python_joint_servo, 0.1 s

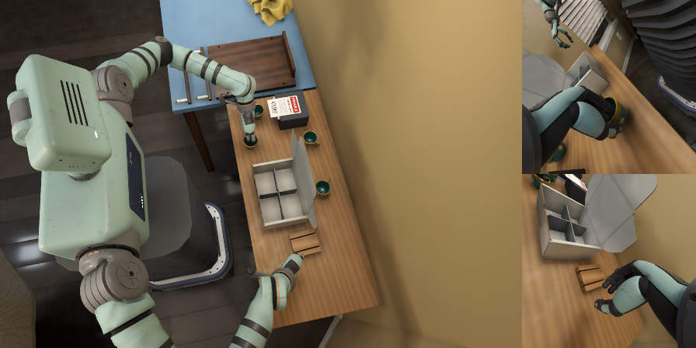R joints 41 78 -54 120 72 -48 36, 439 -250 134, 0 0 -100, 82 58 0, 21, tips 13 22 104, 18 56 105, 3 56 105. L joints 25 58 -36 100 110 -71 -41, 399 241 43, 0 0 -100, -10 99 0, 15, tips 13 -26 105, 18 -53 105, 4 -53 105. Torso joints 273. Base. Camera 340 -316 1127, 7 34 -94, 98 -19 0
right.servo_j([0.714, 1.362, -0.940, 2.088, 1.255, -0.839, 0.633])
right.gripper.move(0.021)
right.move_thumb(0.013, 0.022, 0.104)
right.move_index(0.018, 0.056, 0.105)
right.move_middle(0.003, 0.056, 0.105)
left.servo_j([0.433, 1.011, -0.634, 1.740, 1.914, -1.232, -0.720])
left.gripper.move(0.015)
left.move_thumb(0.013, -0.026, 0.105)
left.move_index(0.018, -0.053, 0.105)
left.move_middle(0.004, -0.053, 0.105)
torso.move(0.273)
base.move(0.000, 0.000, 0.000)

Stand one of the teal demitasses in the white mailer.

right.move_middle(0.003, 0.057, 0.105)
left.gripper.move(0.005)
left.move_thumb(0.013, -0.031, 0.105)
left.move_index(0.018, -0.048, 0.105)
left.move_middle(0.004, -0.048, 0.105)
